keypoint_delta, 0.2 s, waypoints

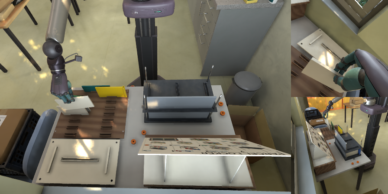R -402 658 470, -1 100 0, 8 0 -100, 3, tips 15 38 124, 24 56 125, 7 57 125, -10 41 57, -21 40 52. Base. Camera 917, -5 82 57, 100 6 0

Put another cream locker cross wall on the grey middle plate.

R560463509499500494504500504t502514495i499493498m499494496r500500500l500501499 B500500500
